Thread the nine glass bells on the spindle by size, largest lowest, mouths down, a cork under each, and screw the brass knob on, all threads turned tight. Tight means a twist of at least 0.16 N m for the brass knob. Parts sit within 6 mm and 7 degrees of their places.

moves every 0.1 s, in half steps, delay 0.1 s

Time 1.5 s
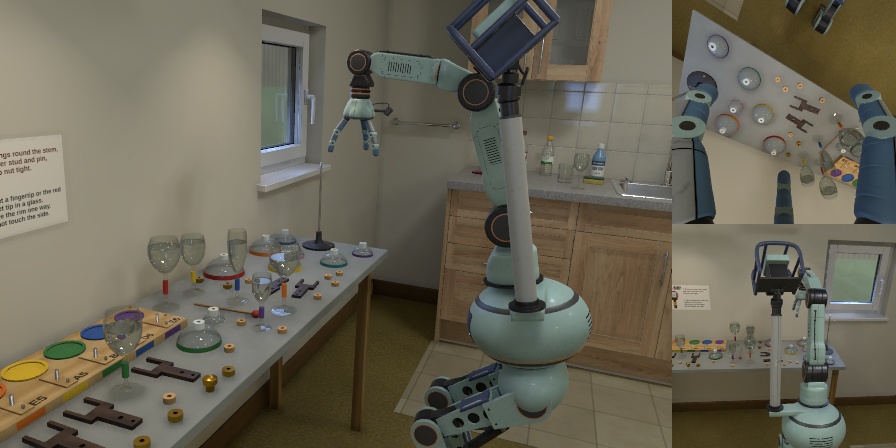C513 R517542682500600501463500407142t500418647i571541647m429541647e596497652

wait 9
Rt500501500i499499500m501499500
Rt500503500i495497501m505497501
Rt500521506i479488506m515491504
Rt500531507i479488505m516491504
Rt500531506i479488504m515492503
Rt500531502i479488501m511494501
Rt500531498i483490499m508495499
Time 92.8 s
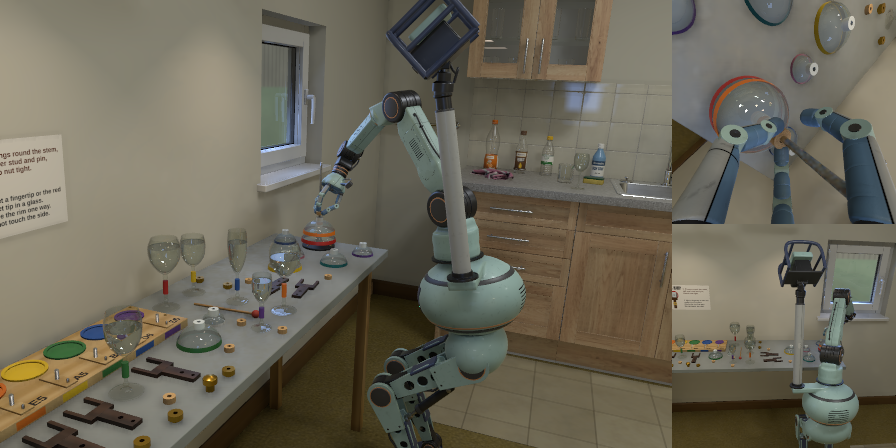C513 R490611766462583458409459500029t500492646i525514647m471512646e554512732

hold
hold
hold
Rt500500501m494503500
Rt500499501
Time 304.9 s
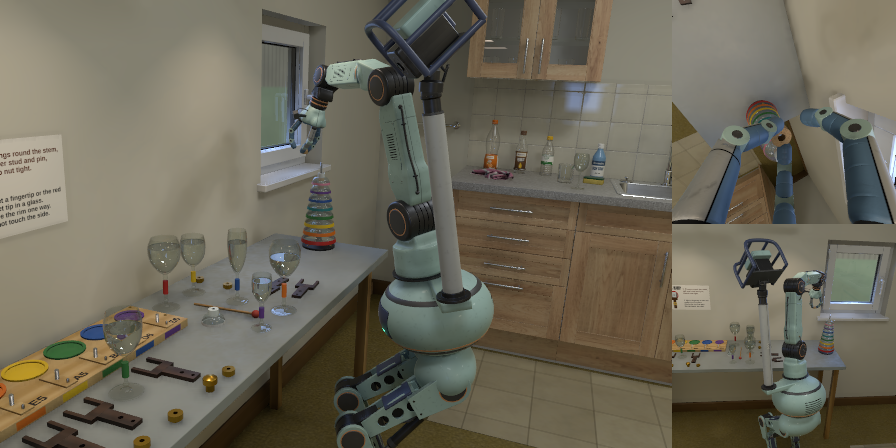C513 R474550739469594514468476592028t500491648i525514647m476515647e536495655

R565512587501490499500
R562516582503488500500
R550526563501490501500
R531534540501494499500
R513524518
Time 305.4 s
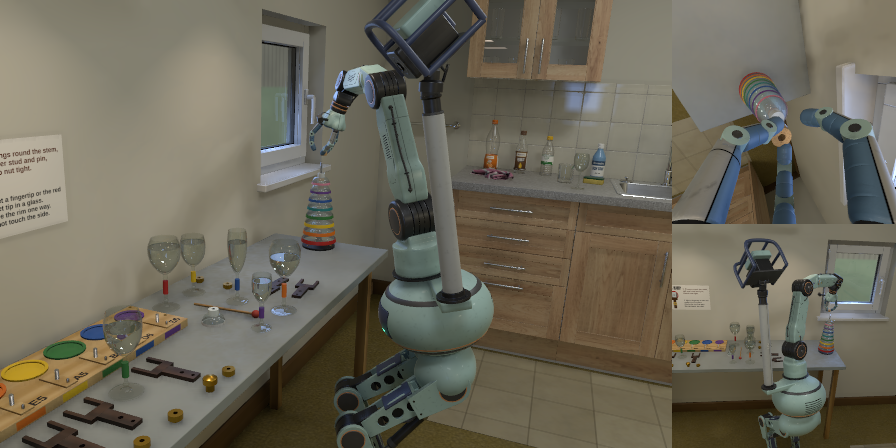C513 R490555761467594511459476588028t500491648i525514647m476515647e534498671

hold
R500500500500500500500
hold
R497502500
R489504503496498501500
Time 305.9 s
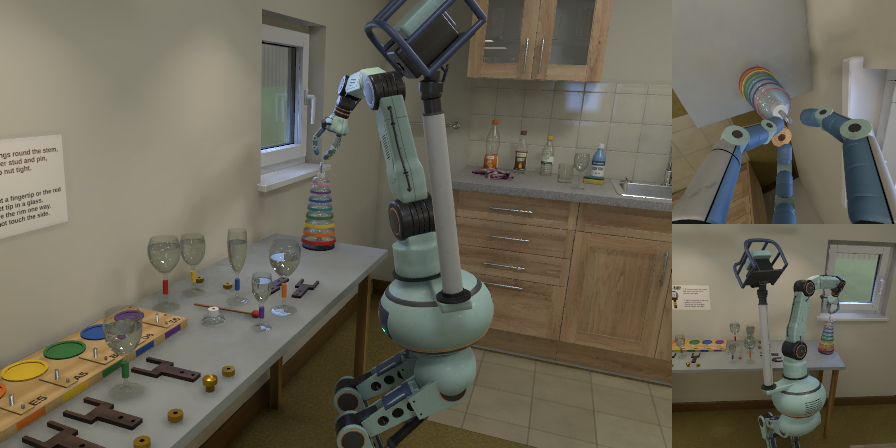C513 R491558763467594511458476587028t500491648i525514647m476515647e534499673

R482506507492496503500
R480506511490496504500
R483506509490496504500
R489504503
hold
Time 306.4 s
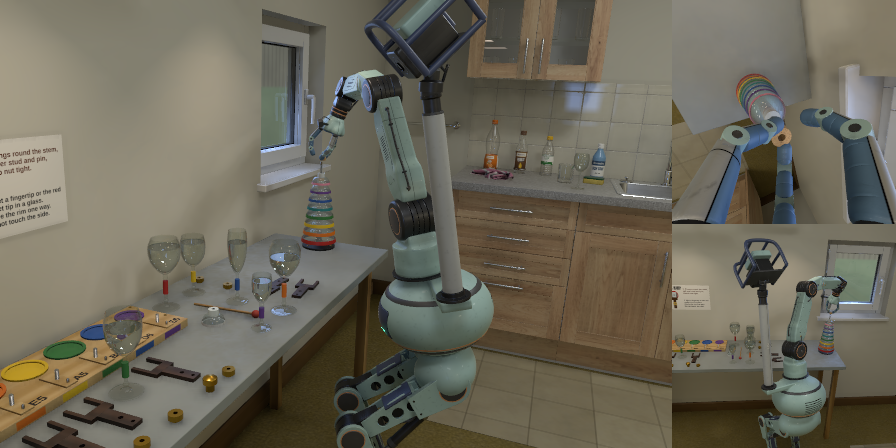C513 R487559765465594503456481588028t500491648i525514647m476515647e532502679

R500500500
hold
hold
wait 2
R500504500
R499506501
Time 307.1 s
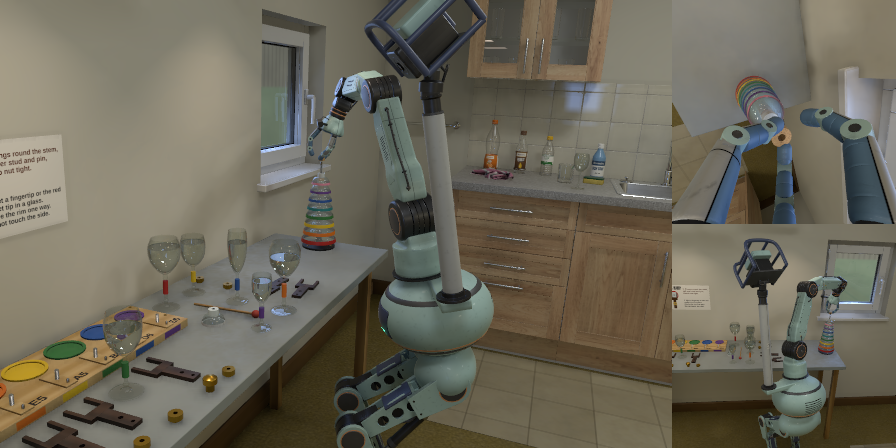C513 R487559765464593503456481588028t500491648i525514647m476515647e532502680

R499508501
R500508500
R500510500
R500512500
R500512500
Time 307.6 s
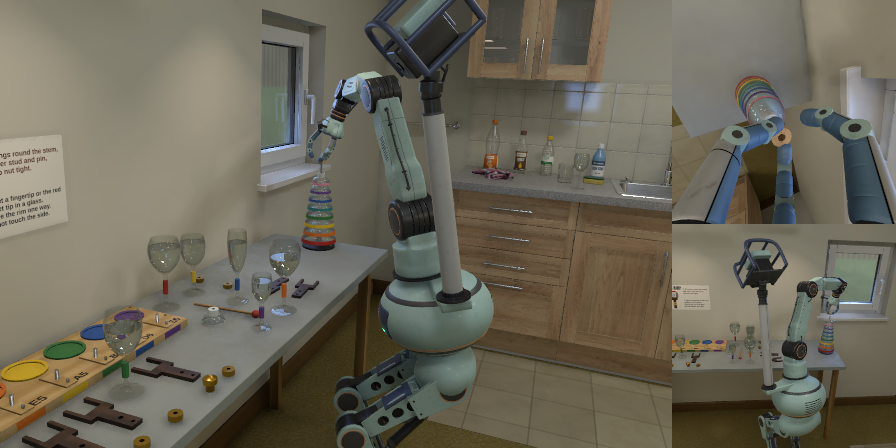C513 R487561765464593503456481588028t500491648i525514647m476515647e532502680

R500512500
R500510500
hold
hold
hold
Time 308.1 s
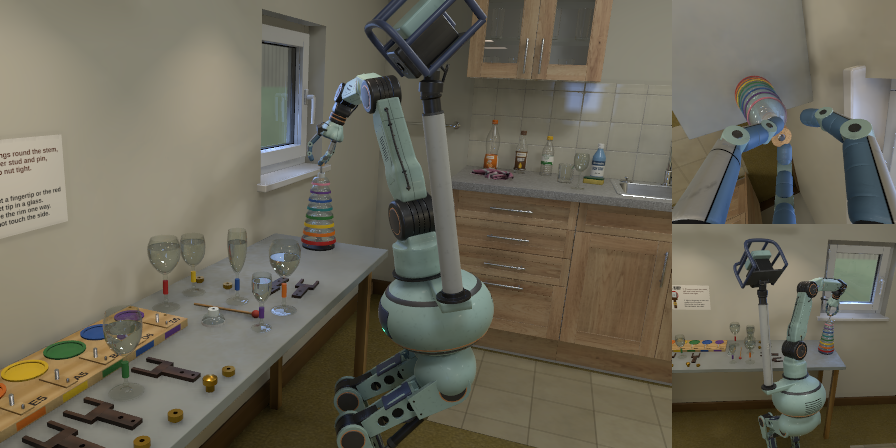C513 R487564765464593503456481588028t500491648i525514647m476515647e532502680

R500508500
R500518500
R500522500
R500520500
R500518500
R500514500
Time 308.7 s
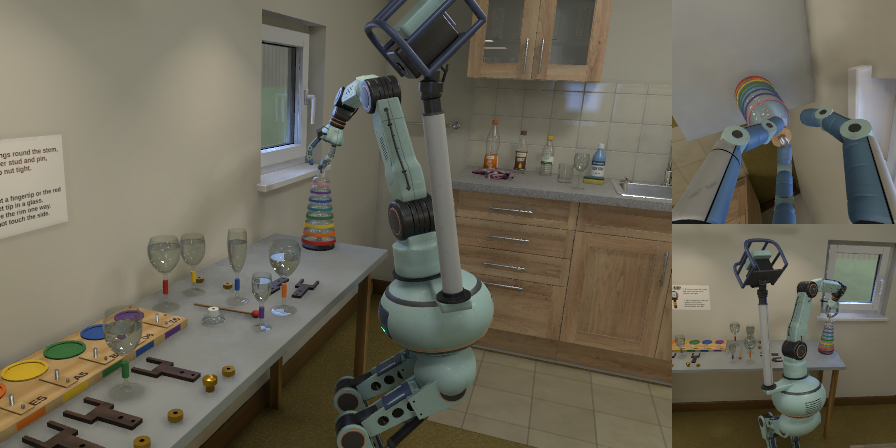C513 R487568765464593503456481588028t500491648i525514647m476515647e532502680

R500508500
hold
hold
Rt500501498m495503500
Rt500502497
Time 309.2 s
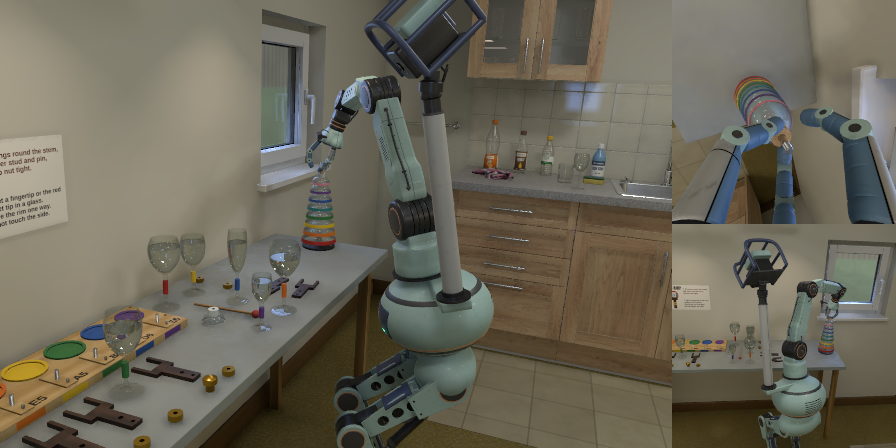C513 R487570765464593503456481588028t500491648i525514647m476515647e532502680

Rm495503500
Rt500502498m494503500
Rm494503500
Rt500501501m494503500
Rt500502500
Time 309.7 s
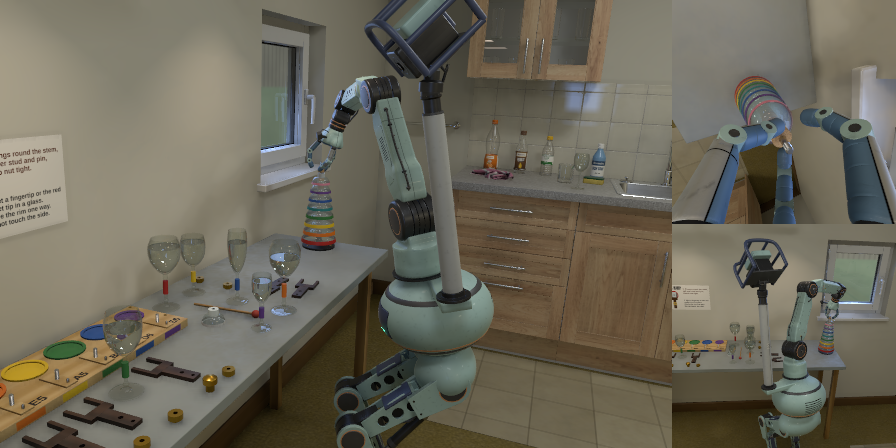C513 R487570765464593503456481588033t500492645i525514647m468519647e532502680

Rt500504500m498501500
Rt500503500
hold
Rt500500501
Rt500498501
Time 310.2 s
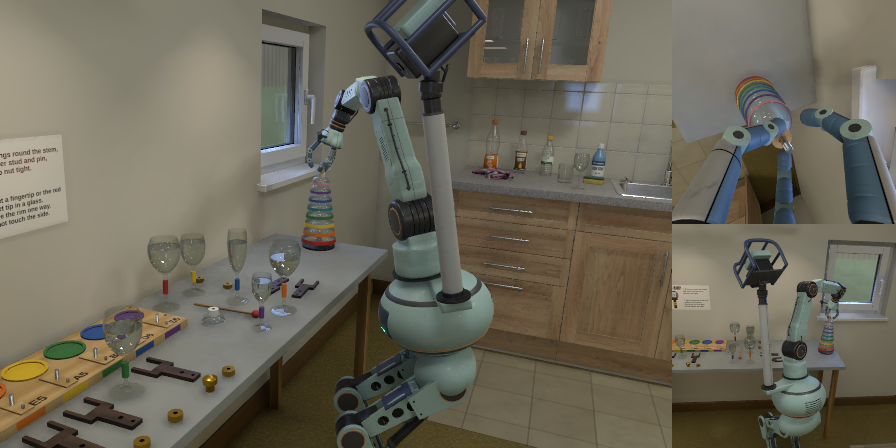C513 R487570765464593503456481588035t500494647i525514647m464521647e532502680

Rt500497500
Rt500497499
Rt500497498
Rt500500499
Rt500502500
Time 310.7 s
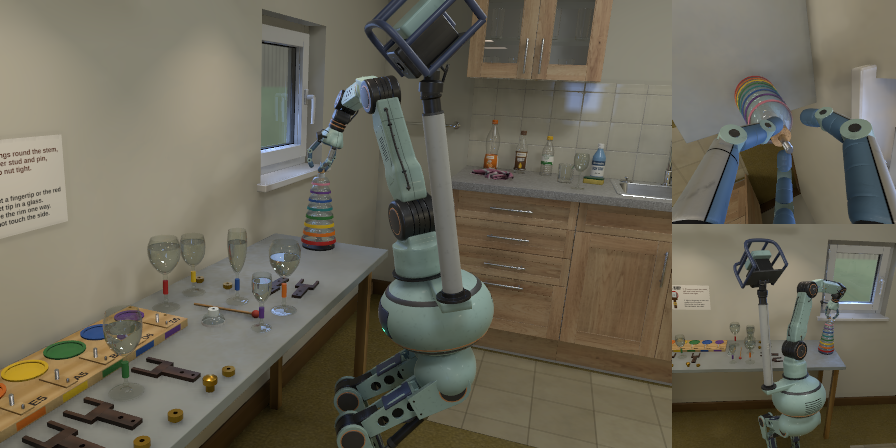C513 R487570765464593503456481588037t500490646i525514647m464521647e532502680

R508492491m499501500
R524478473
R534466452
R535462436500500497500m499500500
R517474421497500494500
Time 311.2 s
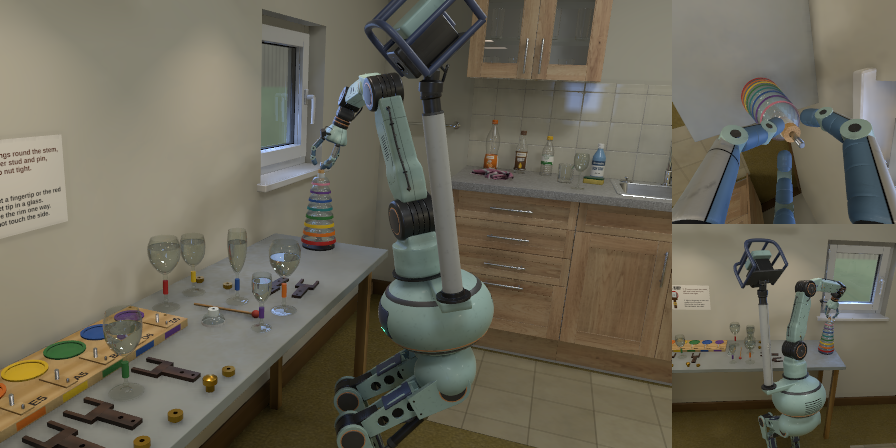C513 R491566760464593503456481588037t500492646i525514647m464522647e534499674

R486496410496500490500m499500500
R466510404496500487500
R459516403496498487500
R457516401496498487500
R457516404496498490500
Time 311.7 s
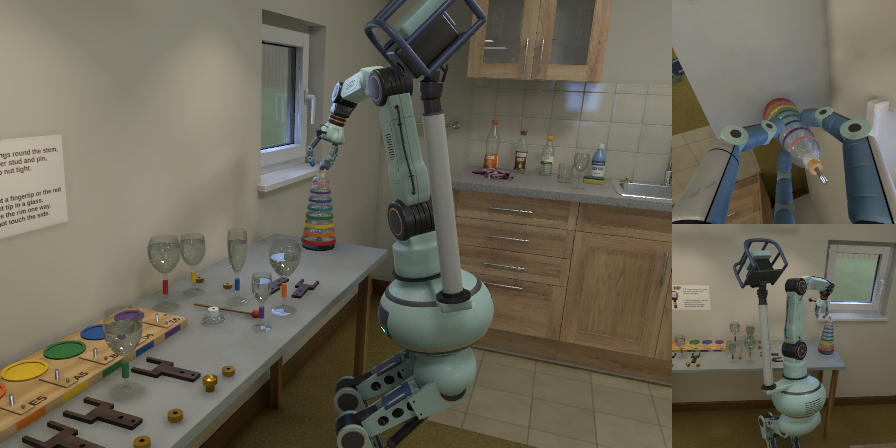C513 R488565736472596501454486588037t500492646i525514647m463522647e537495655

R457516404496498490500
R457518404496498487500
R457518404496498487500
R457518404494500489500
R456518403494500489500
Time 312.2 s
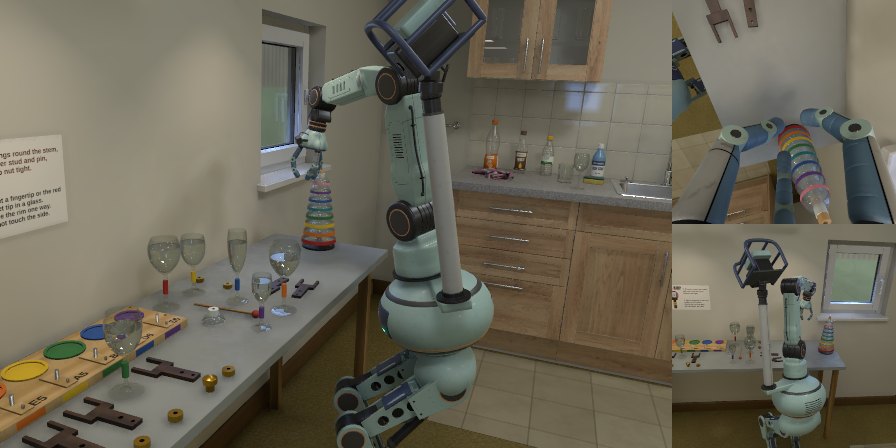C513 R476570710483599498452494588037t500492646i525514647m463522647e542494645

R456518403494498489500
R457516401496498490500
R460516401496500490500
R462514403497500492500
R463512401497500494500
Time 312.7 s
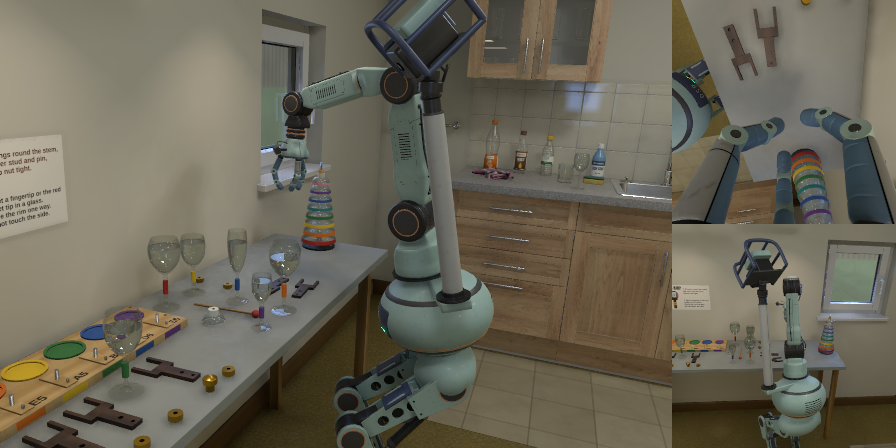C513 R465575683494600495452501588037t500492646i525514647m463522647e544494645

R466510398499502496500
R470508397499504496500
R473506397499506499500
R476502397499506501500
R478500394500506503500
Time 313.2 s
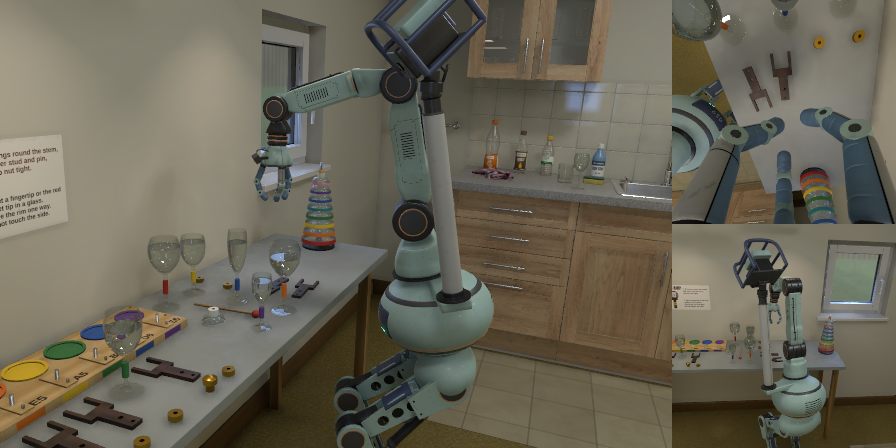C513 R457577656498600496454503589037t500492646i525514647m463522647e541494647

R480500395503508503500
R480504395504508504500
R478510397501506504500
R477520398501506504500
R471530404
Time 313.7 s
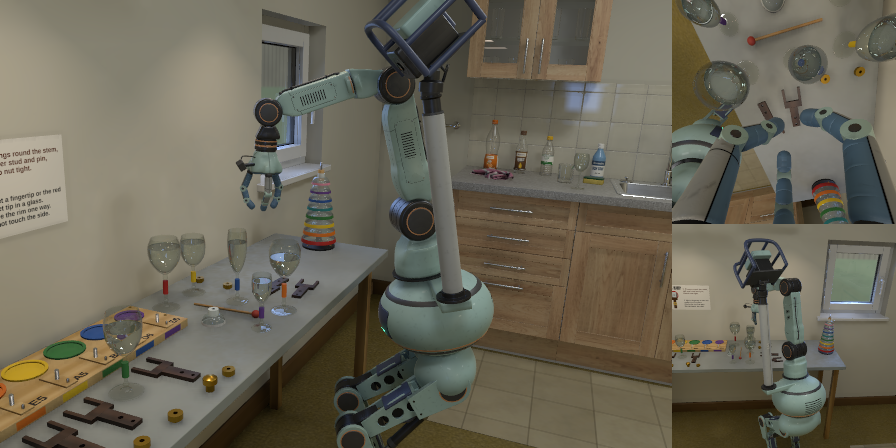C513 R451578627495600499460499592037t500492646i525514647m463522647e536495647

R466542410501502501500
R463556418501500499500
R460566427499498499500
R459574436499496499500
R457580441499494499500
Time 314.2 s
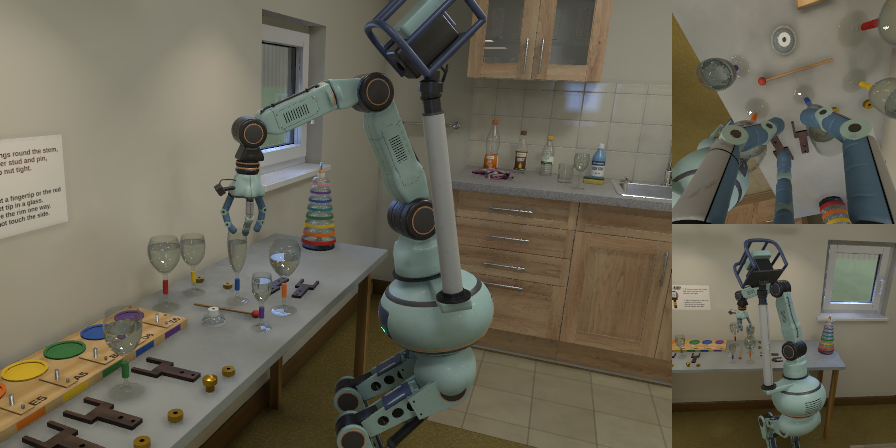C513 R442590603495600501461497592037t500492646i525514647m463522647e520501638

R457582446499494496500
R456584451499494496500
R457584452497494497500
R462576456497494497500
R469558466499496499500
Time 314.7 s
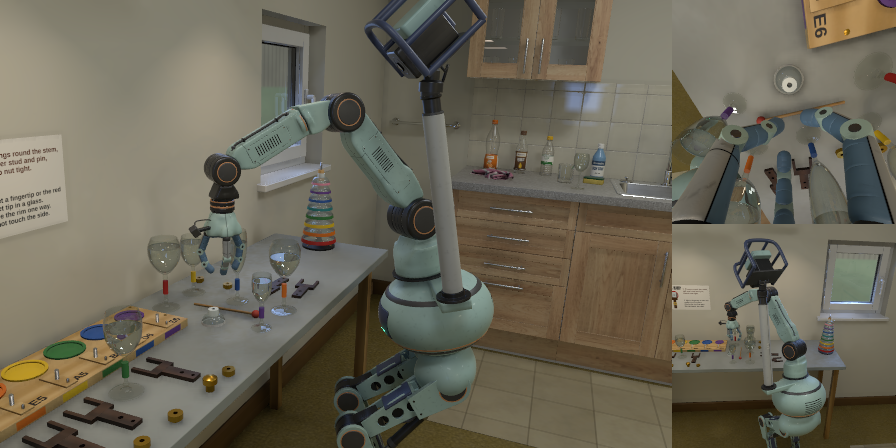C513 R430613589499600501456499590037t500492646i525514647m463522647e501515626

R480538477
R490516490499498501500
hold
hold
hold
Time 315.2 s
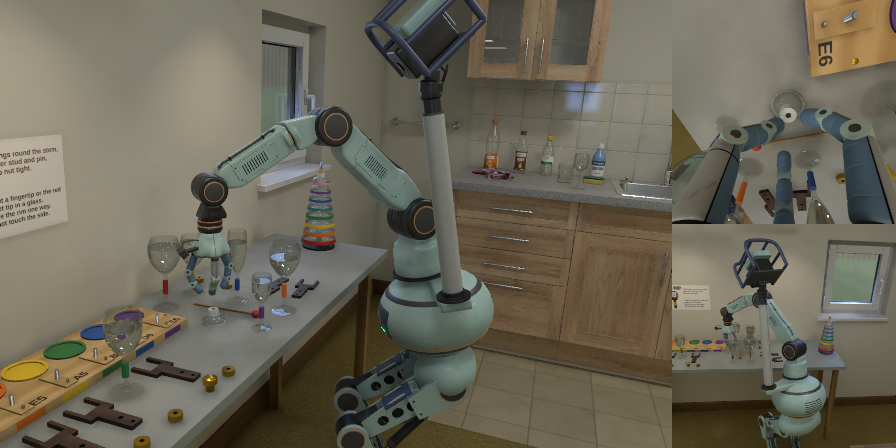C513 R426621583500600500454500589037t500492646i525514647m463522647e494523622

hold
R494524503
R489548503
R489558503
R492550503
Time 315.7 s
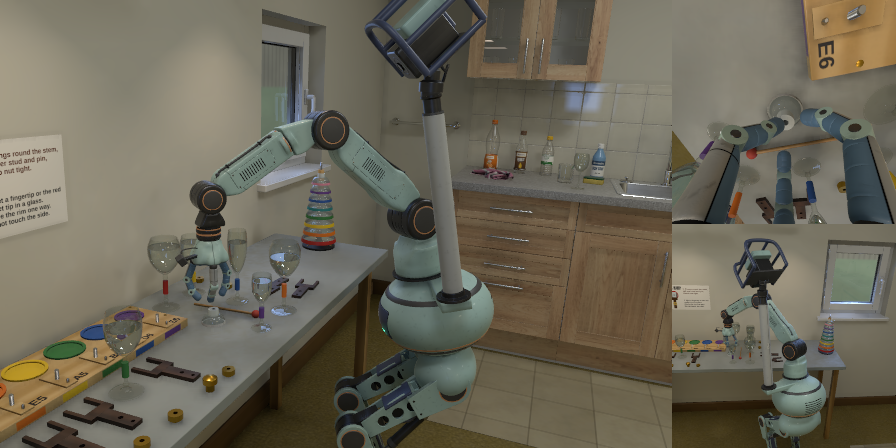C513 R424628584500600500454500589037t500492646i525514647m463522647e492525621

R497540503
R499528501
R500514500
hold
hold
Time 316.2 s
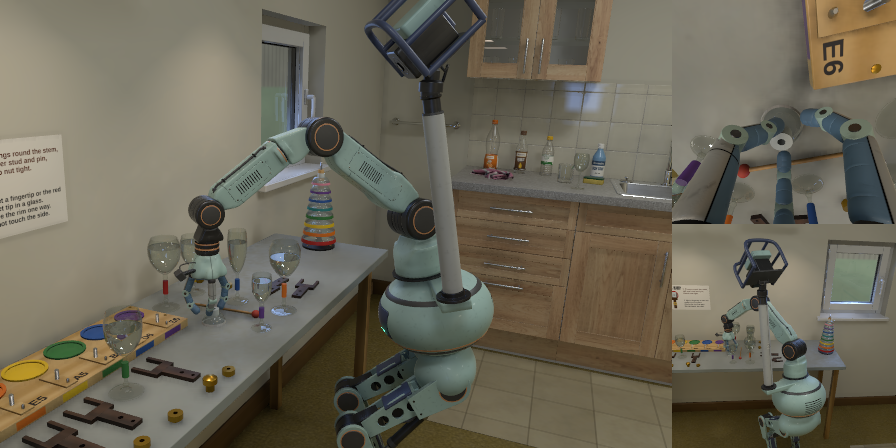C513 R423636584500600500454500589037t500492646i525514647m463522647e489529620

Rm507496500
hold
hold
Rm507496500
hold
Rm506496500
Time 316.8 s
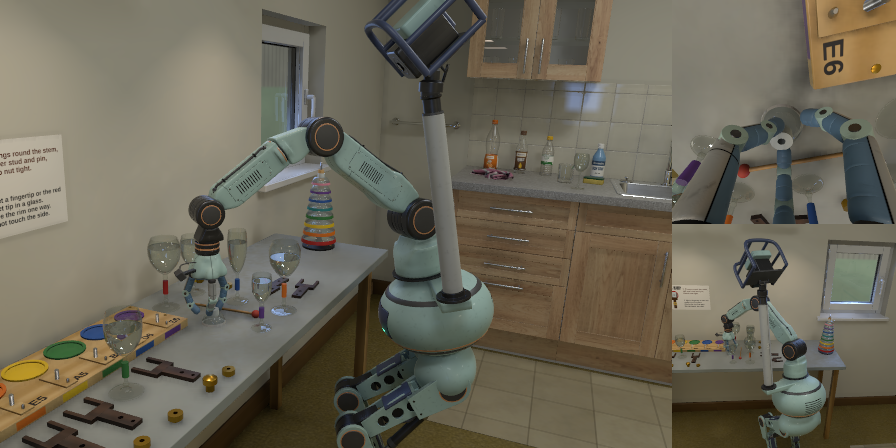C513 R423636584500600500454500589032t500492647i525514647m470517647e489529620

Rt500501500m507495499
Rm507495499
Rt500503499m508494498
Rt500504498m509493497
Rt500506497m508493497
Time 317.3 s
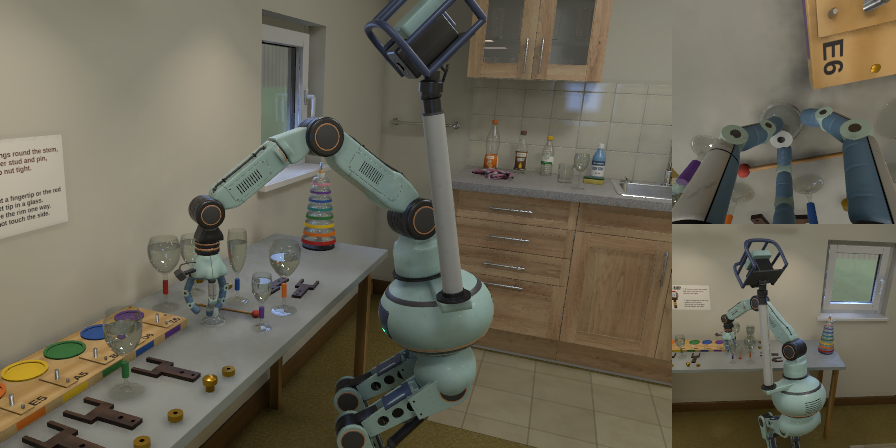C513 R423636584500600500454500589030t500490647i525514647m473516647e489529620

hold
R500496500
R500474500
R499446501
R493424507500496500500
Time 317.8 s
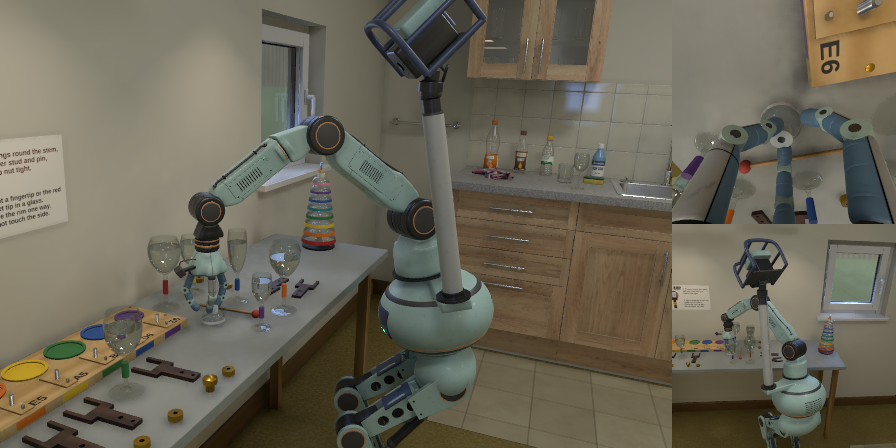C513 R423632584500600500454500589030t500491647i525514647m473516647e490528620

R486414511501490499500
R477406520501486499500
R472404528500482500500
R472404540500482500500
R476406547500484500500
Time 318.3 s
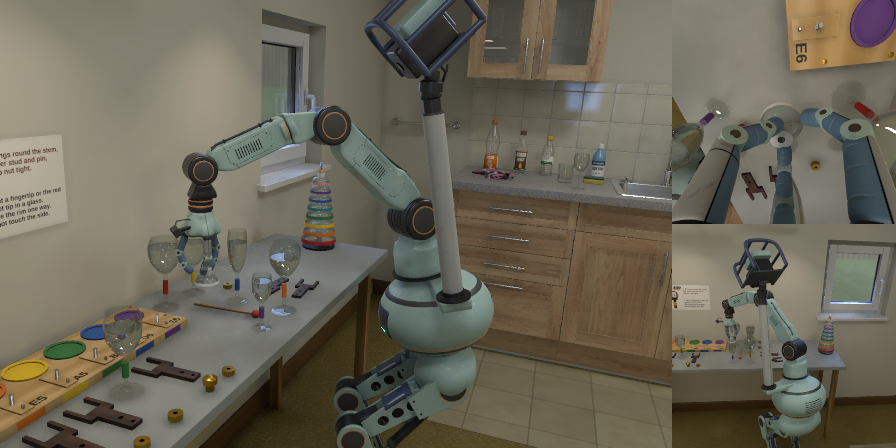C513 R418608590500600500444500583030t500491647i525514647m473516647e494522624

R482410555500488500500
R487414561500490500500
R495422571
R499426578
R505434586501502499500
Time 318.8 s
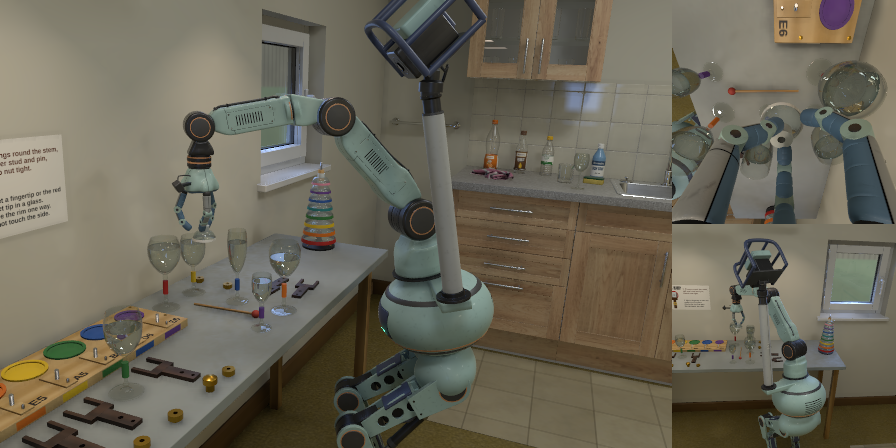C513 R415585606499600499437500578030t500491647i525514647m473516647e497517632

R512442590501506499500
R519452595500510500500
R522460598500512500500
R526468602501516499500
R529474602501518499500
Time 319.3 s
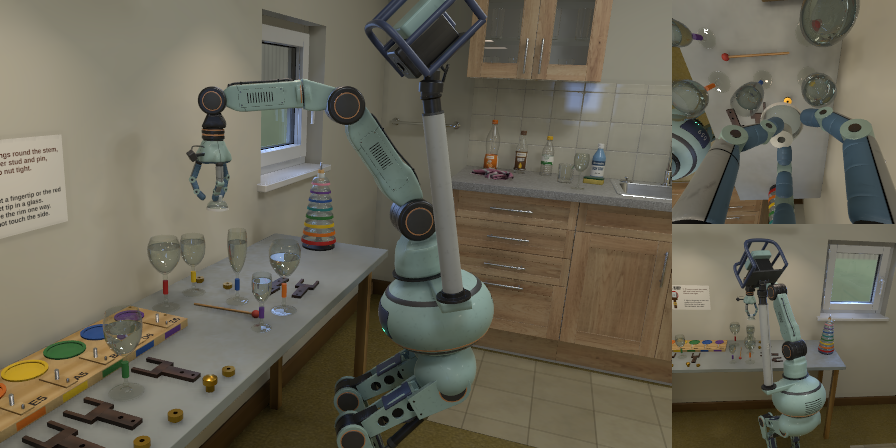C513 R419571632500600499443500582030t500491647i525514647m473516647e505509642

R531476602501518499500
R533476600501516499500
R534478602501516499500
R536480600501514501500
R538480600501512501500
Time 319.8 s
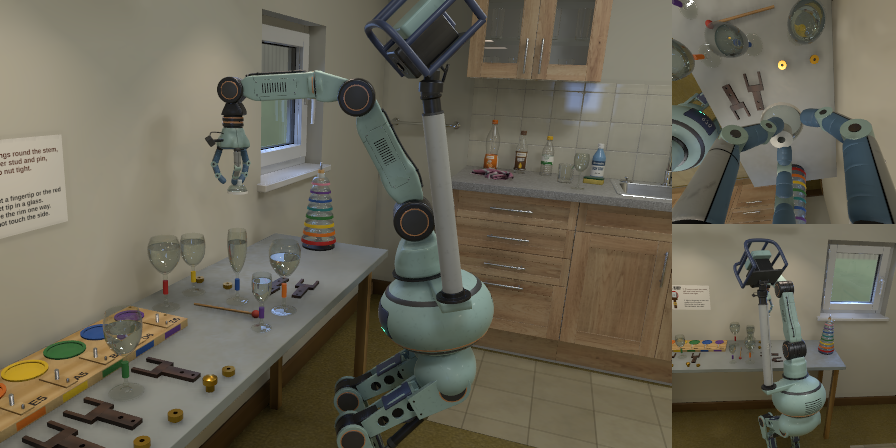C513 R428565659500600499457501590030t500491647i525514647m473516647e513504650

R540478599501512499500
R541480597501510499500
R541482597501508499500
R544482597501508499500
R544482597501506499500
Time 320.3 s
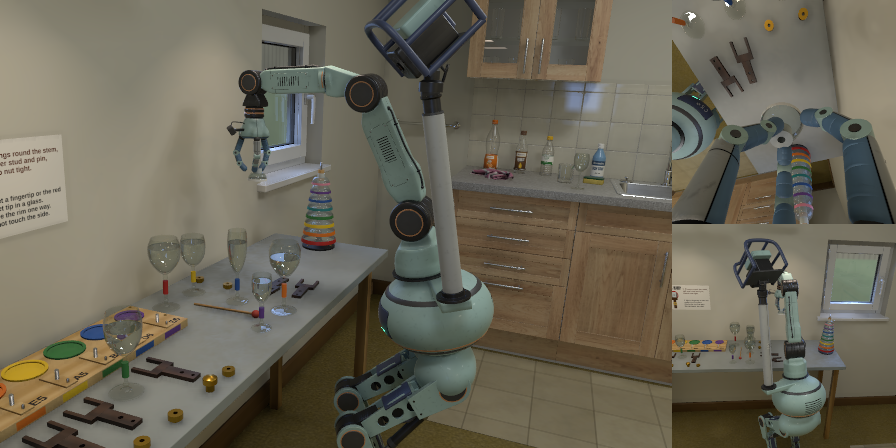C513 R439559686500600499466501594030t500491647i525514647m473516647e520501655

R547482597501504501500
R548484596
R550484595501502499500
R550486595
R553486595501500499500
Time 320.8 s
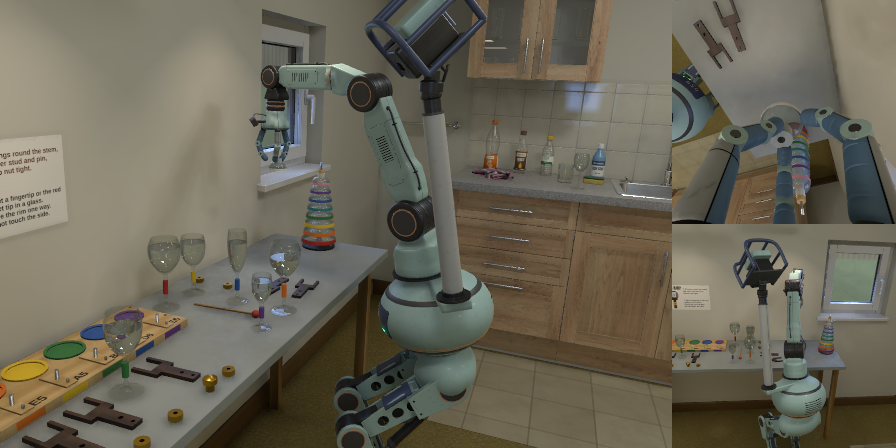C513 R453555712499600499469501595030t500491647i525514647m473516647e522500661

R553486592501498499500
R554488590501496499500
R557488593501494499500
R557488590501492501500
R561490589501492501500
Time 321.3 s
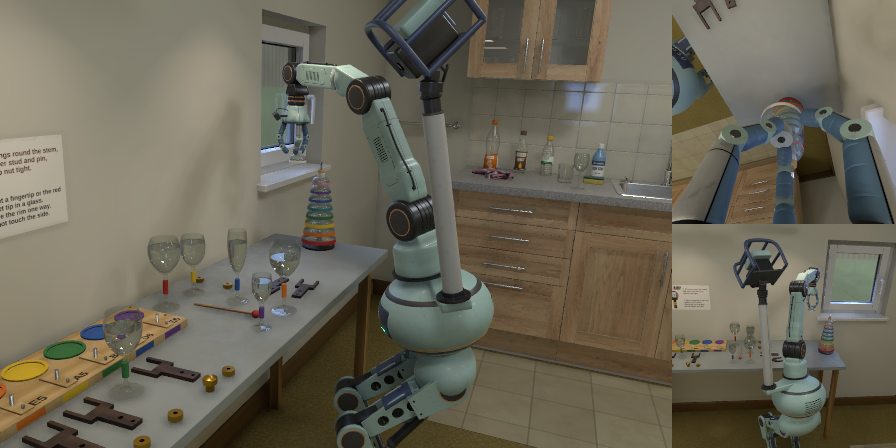C513 R467551737500600499465501594030t500491647i525514647m473516647e522503671

R562490587501490499500
R561492586501490499500
R561502580501490499500
R560514568501490499500
R547530541501492499500
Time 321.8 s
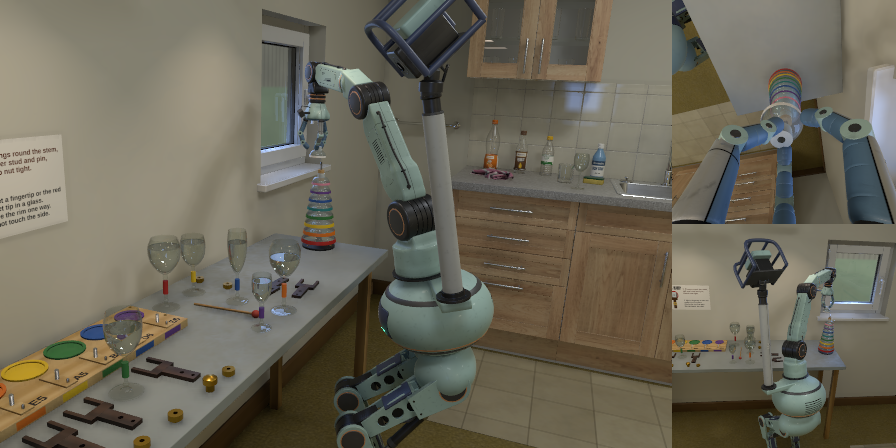C513 R484550760500600499457500590030t500491647i525514647m473516647e524507684

R531540514
R514526500
hold
R499502501
R499500501
